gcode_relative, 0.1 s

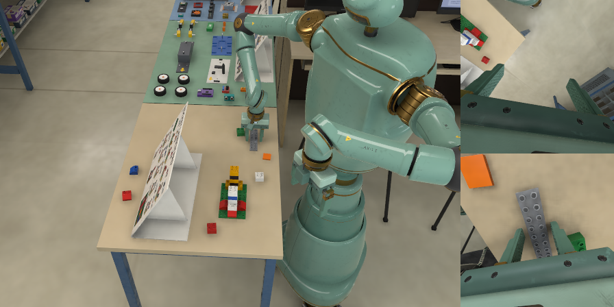R 210 -319 13, 0 -1 -100, 85 -52 0, 47. L 411 269 375, 0 0 -100, 0 100 0, 110. Base. Camera 922 790 1213, -34 -63 -70, -88 47 0

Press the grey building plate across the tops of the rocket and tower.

T1 G91 G1 X0.1 Y0.0 Z-0.3 A0.0 B0.0 C0.0 S19.5
